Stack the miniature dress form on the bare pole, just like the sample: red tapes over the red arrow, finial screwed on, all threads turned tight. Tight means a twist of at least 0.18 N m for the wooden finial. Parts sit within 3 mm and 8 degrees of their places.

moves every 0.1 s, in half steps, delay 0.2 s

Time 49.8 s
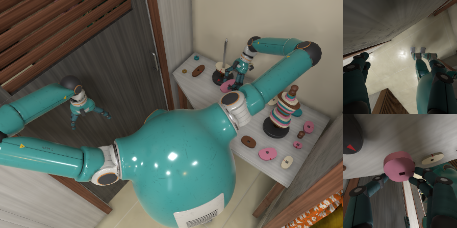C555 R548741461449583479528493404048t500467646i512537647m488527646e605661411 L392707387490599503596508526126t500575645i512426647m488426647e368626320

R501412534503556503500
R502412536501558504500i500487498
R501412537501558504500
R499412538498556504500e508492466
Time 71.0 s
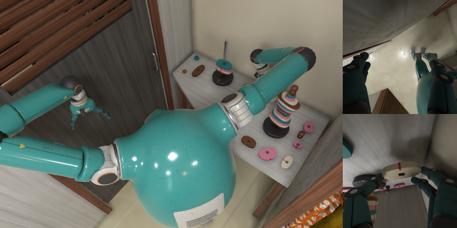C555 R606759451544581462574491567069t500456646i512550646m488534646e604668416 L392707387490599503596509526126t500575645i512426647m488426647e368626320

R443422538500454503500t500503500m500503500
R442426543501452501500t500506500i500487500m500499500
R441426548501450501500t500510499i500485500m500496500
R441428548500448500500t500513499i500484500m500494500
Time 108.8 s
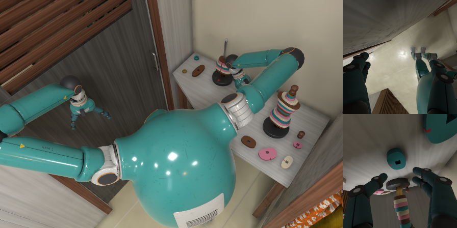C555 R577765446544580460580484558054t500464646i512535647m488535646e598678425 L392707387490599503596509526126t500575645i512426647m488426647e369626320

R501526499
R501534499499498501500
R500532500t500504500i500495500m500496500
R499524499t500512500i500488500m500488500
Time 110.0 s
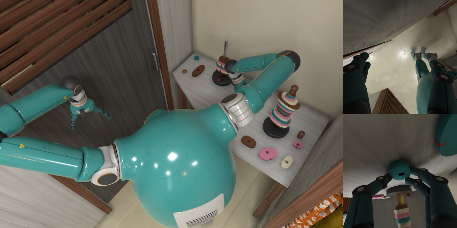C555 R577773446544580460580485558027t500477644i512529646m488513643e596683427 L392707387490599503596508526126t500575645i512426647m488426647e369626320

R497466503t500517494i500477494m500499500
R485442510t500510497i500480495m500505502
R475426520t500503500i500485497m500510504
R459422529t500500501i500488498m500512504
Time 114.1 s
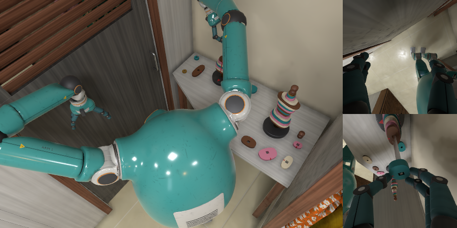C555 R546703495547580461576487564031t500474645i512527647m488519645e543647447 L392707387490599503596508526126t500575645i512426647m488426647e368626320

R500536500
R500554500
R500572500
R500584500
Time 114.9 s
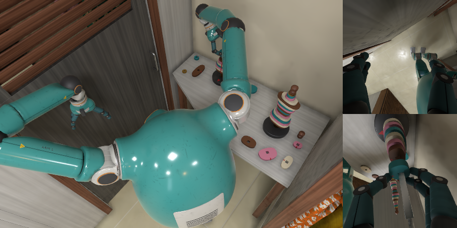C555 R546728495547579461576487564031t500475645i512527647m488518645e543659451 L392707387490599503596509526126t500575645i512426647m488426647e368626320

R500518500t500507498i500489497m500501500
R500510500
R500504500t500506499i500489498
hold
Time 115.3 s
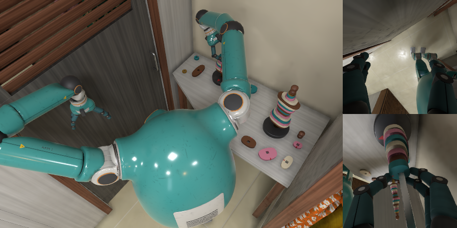C555 R546733495547580461576487564031t500475645i512528647m488519645e543662451 L392707387490599503596508526126t500575645i512426647m488426647e368626320

Rt500508498i500488497m500499500
Rt500510497i500486497m500498499
Rt500512497m500497499
Rt500511497m500497499
Rt500505499i500494499m500499500 L505502503501498499500
Rt500499500i500499500m500502501 L512504508503496495500
Rt500497500i500501500m500504501 L521504511505492493500
R501500501t500496500i500502500m500506501 L525500510503490495500e504496510
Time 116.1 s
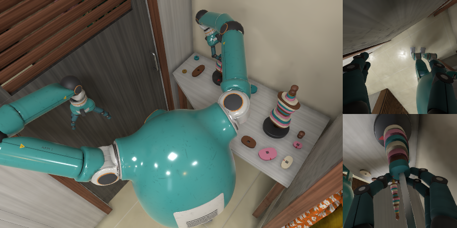C555 R546733495547580462576487564030t500475645i512529647m488516644e543662451 L393708387491600504596507527126t500575645i512426647m488426647e369626321

R499488501t500496500i500504500m500506500 L527498503501488499500e504496513
R497472503t500490500i500509500m500514501 L526500496499488501500e508492515
R502448496504498507500t500492500i500506500m500513501 L523504493497490503500e515484516
R511436482507498517500i500503499 L520510493496492504500e517484522
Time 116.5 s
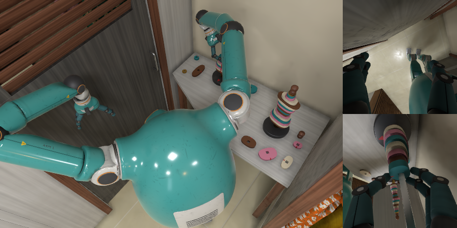C555 R546731495547580461576487564039t500471646i512531647m488522645e543660451 L398708389493600505594505535126t500575645i512426647m488426647e370624323

R528424462511496525500 L516508494497494505500e513488518
R542432439511494528500m500503500 Le504498510
R544446420510492523500e641450417
R537472406508490515500e631484418
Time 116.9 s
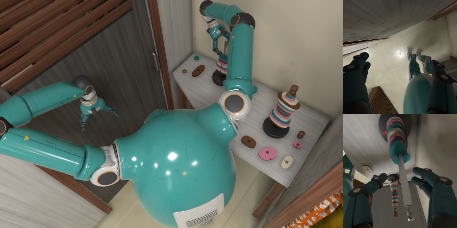C555 R550717490537587468575493566054t500464646i512535646m488534646e562644441 L402709387490599502591509540126t500575645i512426647m488426647e373622327

R526502399502488506500
R514530399498488494500
R508554404491488484500
R505564410487488474500e510522505
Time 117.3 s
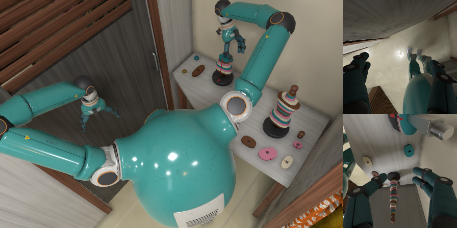C555 R557714470531592475570496571055t500464646i512535646m488535646e585642427 L402709387490599502591508540126t500575645i512426647m488426647e373622327

R509568423486488472500e492522521
R514568437487492474500e481518527
R514554455491496484500
R513540470495498494500
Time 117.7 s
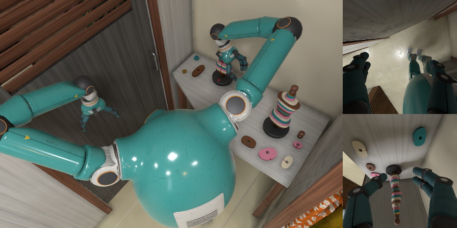C555 R559727452549583472562489578055t500464646i512535646m488535646e584646429 L402709387490599502591508540126t500575645i512426647m488426647e372622327

R508522482499500499500
hold
R500502500
hold
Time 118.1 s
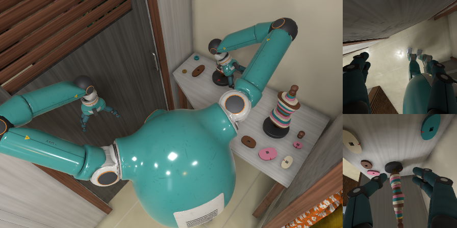C555 R562734446554579471560488579055t500464646i512535646m488535646e584648431 L402709387490599502591509540126t500575645i512426647m488426647e373622327

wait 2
B500501500
B501506498
B501515494
B502523490
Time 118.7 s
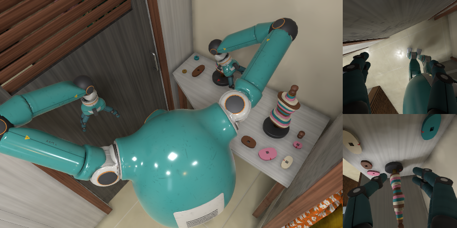C555 R562735446554579471561488579055t500464646i512535646m488535646e583648430 L402709387490599502591509540126t500575645i512426647m488426647e372622327

B503528488
B503528488
B502524489
R503502500 B502518491
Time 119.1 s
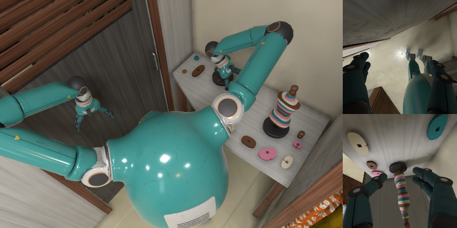C555 R555734442553579469563488577055t500464646i512535646m488535646e575648424 L393709387490599503593508537126t500575645i512426647m488426647e361622328

B501509495
hold
hold
hold
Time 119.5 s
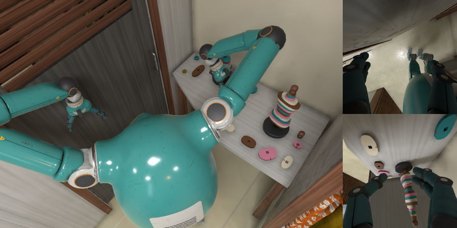C555 R550734438552579468565488575055t500464646i512535646m488535646e572648421 L387709387490599503593508535126t500575645i512426647m488426647e355622328

hold
hold
R501506483t500497500i500503500m500504500e513512494
R509516465e525520486
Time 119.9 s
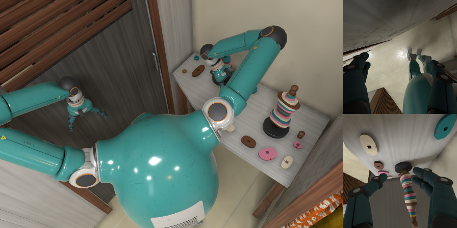C555 R551735438552579468564488575055t500464646i512535646m488535646e572648421 L388709388490599503593508535126t500575645i512426647m488426647e356622328

R517526444494504500500m500503500
R520530429489506497500
R523538415485510495500e525526486
R528542408485514495500e531532481
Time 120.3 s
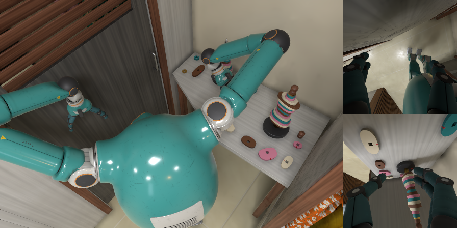C555 R553739430552578465566490575060t500461646i512538646m488538646e577652419 L388709388490599503593508535126t500575645i512426647m488426647e356622328

R529542407489514497500e538532471
R527542404496514498500
R524546404506512500500
R524550409513510502500
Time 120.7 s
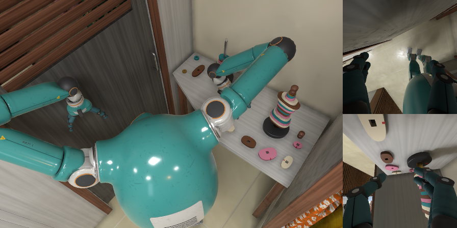C555 R559748410551572453572494569060t500461646i512538646m488538646e584659413 L388709388490599503593508535126t500575645i512426647m488426647e355623329

R520552426515506502500
R516548446517504504500e511500485
R510542467514502504500e500498500
R505532485508502503500
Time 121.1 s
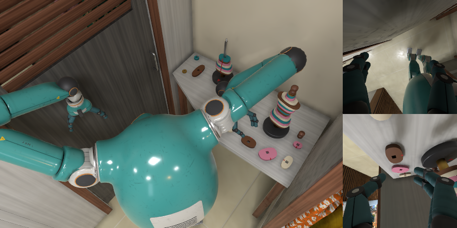C555 R564759392547577457576489564060t500461646i512538646m488538646e589662407 L388709387490599503593508535126t500575645i512426647m488426647e355622328

R503522492504500502500
R501512499
R500506500
hold
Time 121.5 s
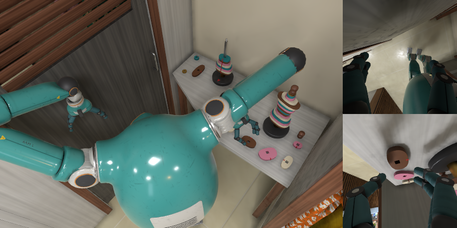C555 R565765389546580461577486563060t500461646i512538646m488538646e589663408 L388709388490599503593509535126t500575645i512426647m488426647e356622328

hold
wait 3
R503500500
hold
hold
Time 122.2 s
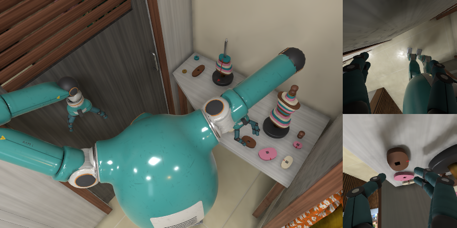C555 R565765389545580462577487563060t500461646i512538646m488538646e589663408 L388709388490599503593508535126t500575645i512426647m488426647e356622328

hold
R501512499e504512499
R504524499e501524504
R503530500e496524514
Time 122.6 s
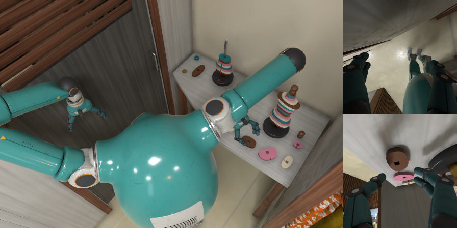C555 R565766389545580462577487563060t500461646i512538646m488538646e589664408 L388709388490599503593508535126t500575645i512426647m488426647e356622328

R501528501t500504500i500496500m500496500e494524514
R500524500t500512500i500488500m500488500e497522511
R499516501e501512504
R500508500t500504499i500497500m500497500e501508499
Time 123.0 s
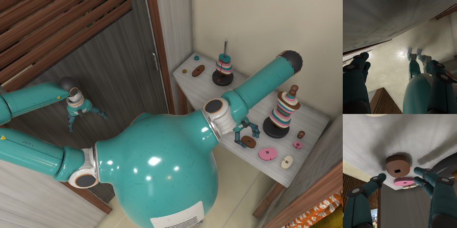C555 R566772389546580461577487563053t500464646i512535646m488535646e588669411 L388709388490599503593509535126t500575645i512426647m488426647e356622329

R500506500t500510497i500492498m500493498e503508497
Rt500519494i500484496m500488497
Rt500524492i500480494m500483495
Rt500521493m500488497
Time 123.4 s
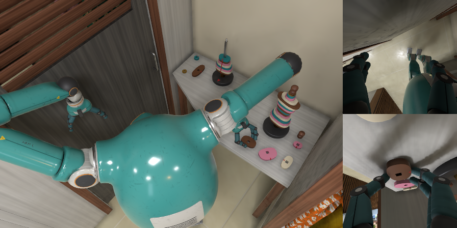C555 R566773389545580461577487563040t500471644i512531646m488525645e589670410 L388709387490599503593508535126t500575645i512426647m488426647e356622329

R501498501t500522493i500475494m500491498
R503482503500506500500t500518495m500496500
R501464507500516500500t500514496i500478496m500500501
R497444524500528500500t500506499i500482497m500507503
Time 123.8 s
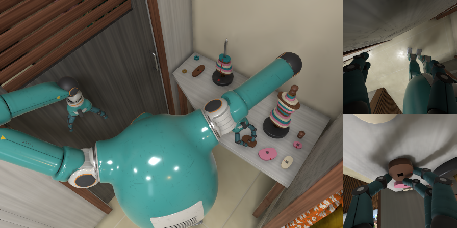C555 R566772389545580461578487561030t500476644i512535647m488512642e589669409 L388709388490599503593509535126t500575645i512426647m488426647e356622328

R496432541500540500500t500501500i500487498m500512503
R495432563500550500500t500501500i500488498
R494436580499558501500
R492438590497564503500t500506498i500486497m500501500
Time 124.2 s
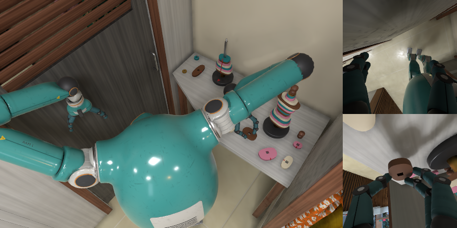C555 R565759397532581451592486537037t500472645i512533647m488521645e594661398 L388709387490599503593508535126t500575645i512426647m488426647e356622328

R492440587499568501500t500510498i500484497m500497500
R494440583497570500500t500515496i500482496m500494499
R497436578497572500500t500517495i500481495m500492498
R500434572499572501500t500515495m500495498
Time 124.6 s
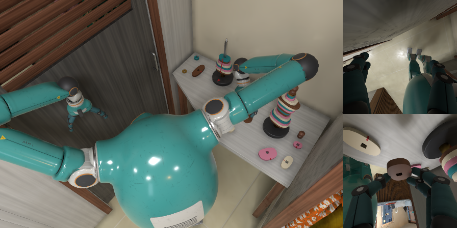C555 R563745416503580441599488489037t500472645i512532647m488520645e594658396 L388709388490599503593509535126t500575645i512426647m488426647e356622328

R500432569500572500500t500512497i500484497m500499500
R500430567499572499500t500509498i500485497m500503501
R499430565497574500500t500504499i500489498m500507502
R495434566497574500500t500501500i500491499m500508502
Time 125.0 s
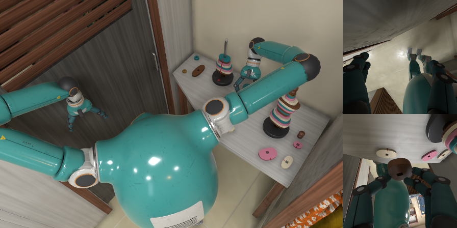C555 R562730431471580447579488440034t500473645i512533647m488517644e594657393 L388709388490599503593508535126t500575645i512426647m488426647e356622328

R492436566499574499500i500492499m500507502
R489438569500574500500i500490498m500504501
R486440571500574500500t500506499i500490498m500501500
R483444574499572499500m500499500
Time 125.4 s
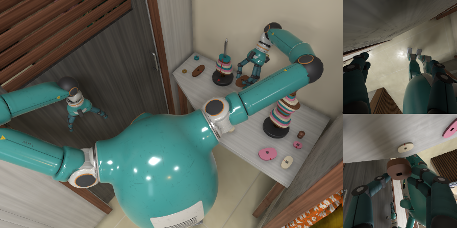C555 R559716446447579470535488407040t500470646i512532647m488524646e595656390 L388709388490599503593508535126t500575645i512426647m488426647e356622328

R480446577499572499500t500508498i500490498m500498499
R480450582500570500500
R478454587500570500500i500489498
R478460589500568500500i500490498
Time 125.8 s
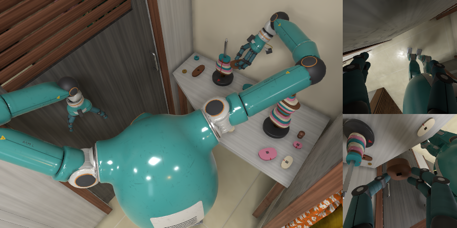C555 R555704463439579500483487402039t500471646i512531647m488523645e596655388 L388709388490599503593508535126t500575645i512426647m488426647e356622328

R476462594501566499500i500489498
R476462596501560499500
R475466595500554500500t500509498i500487497m500498500
R480476574500540500500t500511498i500486497m500497500
